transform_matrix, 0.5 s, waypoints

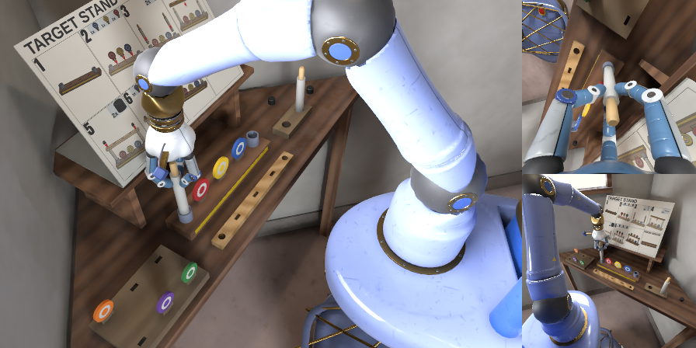R 531 -51 957, 3 1 -100, 91 -42 2, 15, tips 0 -14 145, 15 9 145, -13 8 145. Base. Camera 286 490 1620, 9 -65 -75, -99 -13 -1
matrix: 0.416 0.909 0.031 0.531 0.909 -0.417 0.012 -0.051 0.024 0.023 -0.999 0.957; gripper: 0.015; thumb: 0.000 -0.014 0.145; index: 0.015 0.009 0.145; middle: -0.013 0.008 0.145
base: 0.000 0.000 0.000

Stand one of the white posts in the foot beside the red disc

matrix: 0.417 0.908 0.031 0.531 0.909 -0.417 0.011 -0.052 0.023 0.024 -0.999 0.945; gripper: 0.021; thumb: 0.000 0.013 0.128; index: -0.018 -0.012 0.116; middle: 0.020 -0.009 0.118
